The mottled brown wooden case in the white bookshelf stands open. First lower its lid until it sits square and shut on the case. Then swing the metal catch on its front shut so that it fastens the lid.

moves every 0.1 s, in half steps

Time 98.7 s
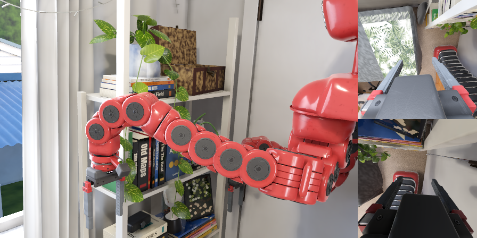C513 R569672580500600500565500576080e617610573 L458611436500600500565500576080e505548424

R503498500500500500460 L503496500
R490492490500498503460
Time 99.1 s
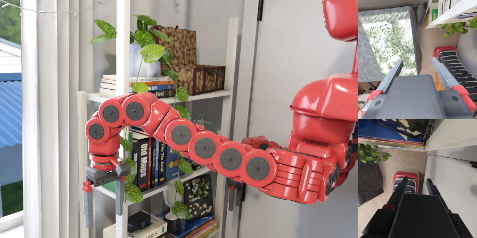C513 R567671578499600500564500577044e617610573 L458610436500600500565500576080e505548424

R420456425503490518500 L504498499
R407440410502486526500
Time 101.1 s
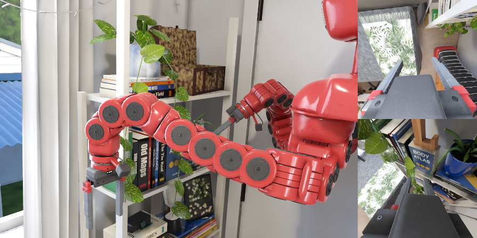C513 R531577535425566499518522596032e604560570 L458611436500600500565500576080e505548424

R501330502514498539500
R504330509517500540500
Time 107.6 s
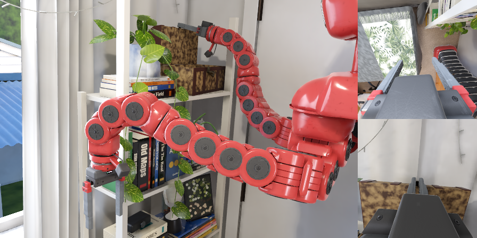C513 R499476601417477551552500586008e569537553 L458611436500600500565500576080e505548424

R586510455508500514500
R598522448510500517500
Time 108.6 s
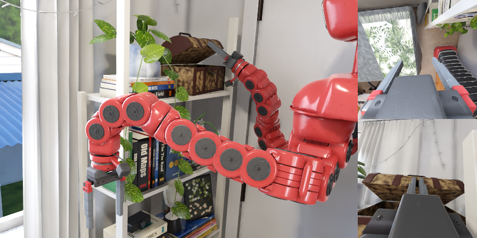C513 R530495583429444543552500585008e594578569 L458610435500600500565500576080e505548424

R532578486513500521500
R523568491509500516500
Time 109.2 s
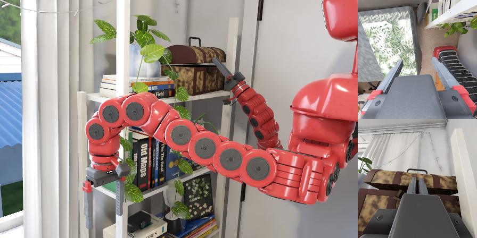C513 R535509580437432538551500586008e598600565 L458611436500600500565500576080e505548424

R506516501501500504500
R504512502502502503500
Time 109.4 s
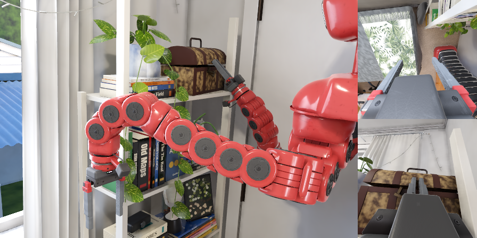C513 R535511580438431537551500586008e598603564 L458611435500600500565500576080e505548424

R504510502
R504508502501502502500
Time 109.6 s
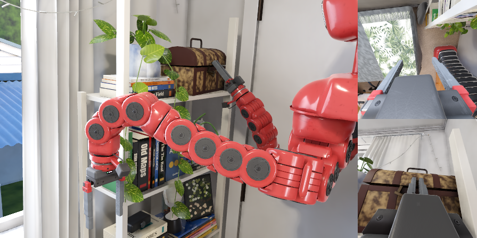C513 R535512580439430536552500586007e597605563 L458611436500600500565500576080e505548424

R504506502
R504506502500500500500
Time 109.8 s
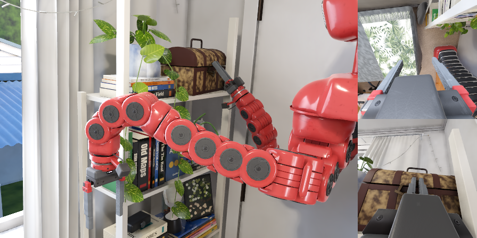C513 R535513580439429536552500585007e597606562 L458611435500600500565500576080e505548424

hold
R502504503
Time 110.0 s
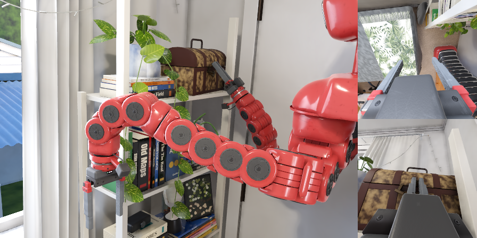C513 R535513580440429536552500585007e597606562 L458611435500600500565500576080e505548424

hold
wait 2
R504498502500500500500
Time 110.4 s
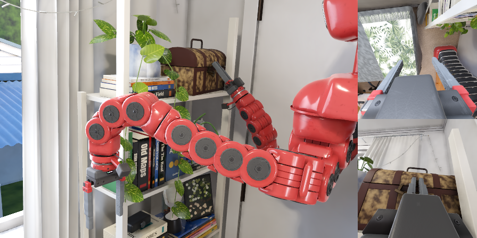C513 R535513580440429536552500586007e597606562 L458611435500600500565500576080e505548424

hold
hold
hold
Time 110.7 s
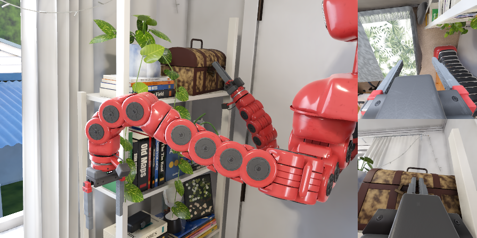C513 R535513580440429536552500586007e597606562 L458611436500600500565500576080e505548424

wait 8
R504498502500500500513
hold
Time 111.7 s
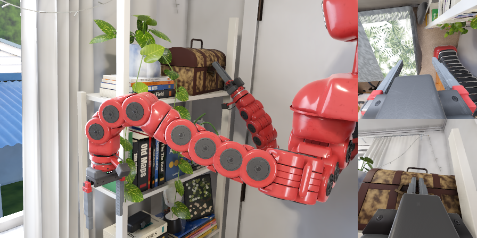C513 R535513580440429536552500586007e597606562 L458611435500600500565500576080e505548424

hold
hold
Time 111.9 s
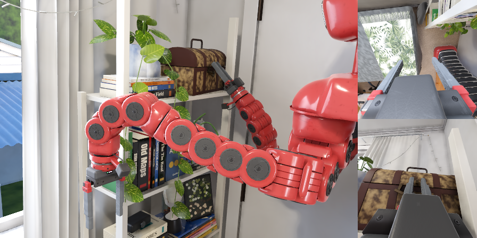C513 R535513580439429536552500586020e597606562 L458611436500600500565500576080e505548424

R506498498
R516498491
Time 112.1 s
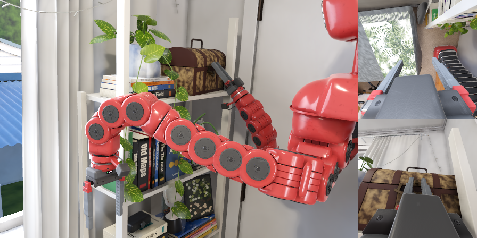C513 R535513580439429536552500586020e597606562 L458611436500600500565500576080e505548424

R526502481
R534516468
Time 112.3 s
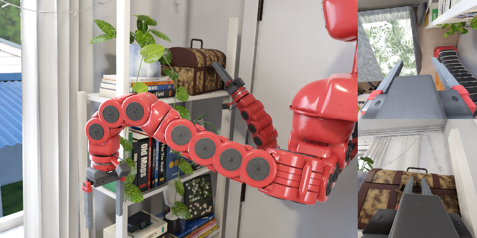C513 R536513580439429536552500586020e598606562 L458611436500600500565500576080e505548424

R533532454
R516548444
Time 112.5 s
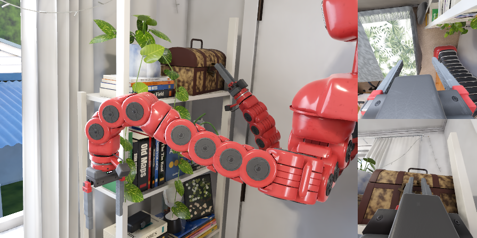C513 R539515576439429536552500586020e600608561 L458611436500600500565500576080e505548424

R497558438
R472556438
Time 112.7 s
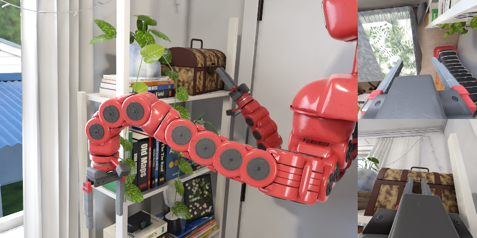C513 R539519572439429536552500586020e600612556 L458611436500600500565500576080e505548424

R456550443
R446532460
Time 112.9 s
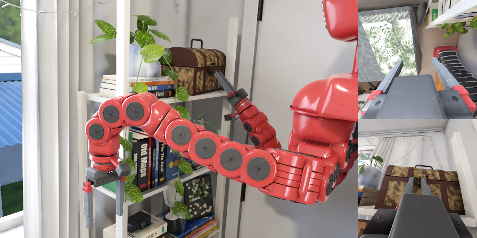C513 R536523567440429536552500586020e598617550 L458611435500600500565500576080e505548424

R447512479
R462488493
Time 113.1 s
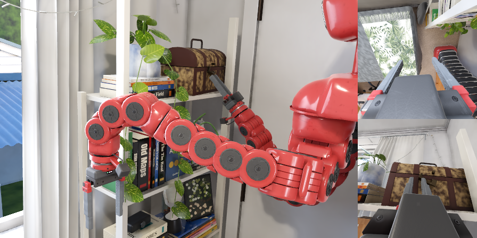C513 R532525565440429536552500586020e594619545 L458611435500600500565500576080e505548424

R482472503
R499462508
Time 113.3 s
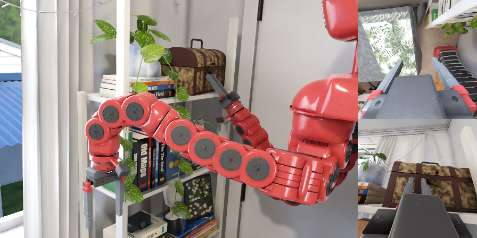C513 R529524565440429536552500586020e591617544 L458611436500600500565500576080e505548424

R508456511
R515454517
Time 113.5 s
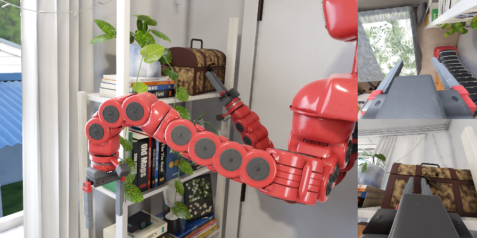C513 R529521565439429536552500586020e591615546 L458611436500600500565500576080e505548424

R517454520
R519458523
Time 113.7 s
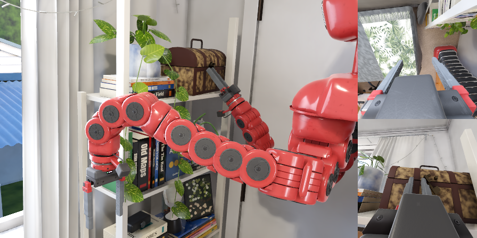C513 R530518567440429536552500586020e591611549 L458611435500600500565500576080e505548424

R519460526
R519462523
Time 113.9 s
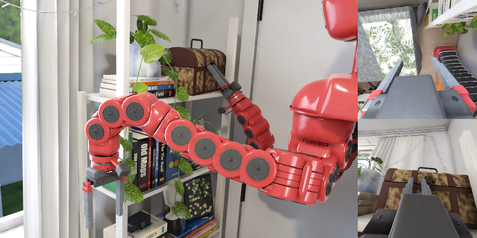C513 R531515568439429536552500586020e591609552 L458611436500600500565500576080e505548424

R517464520
R515470514
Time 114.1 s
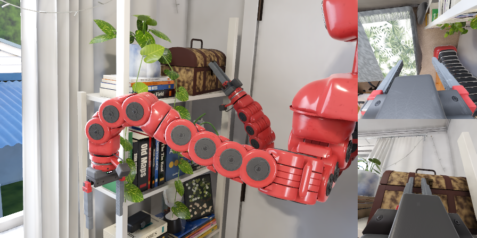C513 R532512570439429536552500586020e591606555 L458611436500600500565500576080e505548424

R514476512
hold
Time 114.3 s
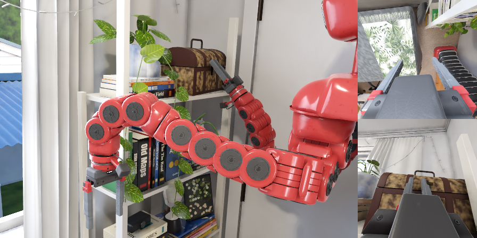C513 R532510571440429536552500586020e592604556 L458611436500600500565500576080e505548424

hold
R508496497
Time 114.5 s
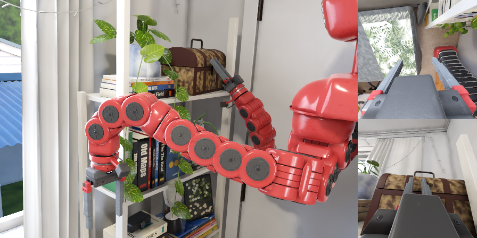C513 R532510571439429536551500586020e592603557 L458611435500600500565500576080e505548424

R509498489
R518498474e504498492
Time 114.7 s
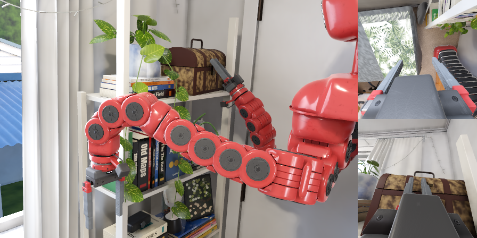C513 R533510571439429536552500586020e592603557 L458611436500600500565500576080e505548424

R527498463
R526498468
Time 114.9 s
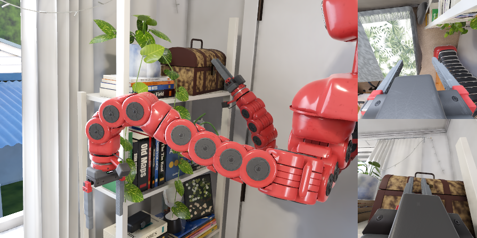C513 R534510569440429536552500586020e593603556 L458611436500600500565500576080e505548424

R517498480
hold
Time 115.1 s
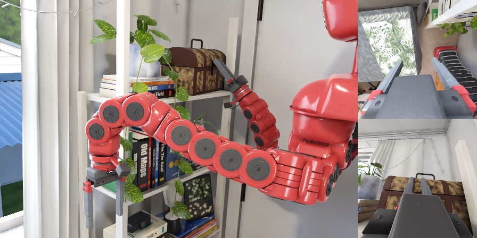C513 R536510566439429536552500586020e593603556 L458611435500600500565500576080e505548424

R506498498
hold
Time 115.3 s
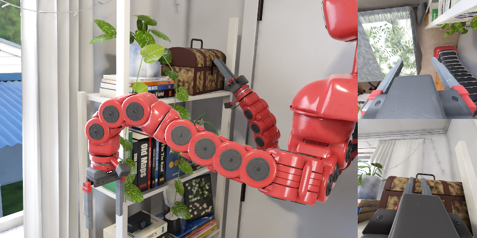C513 R536510566439429536552500586020e593603555 L458611436500600500565500576080e505548424

hold
R514472495500500500540
R520444490500500500540
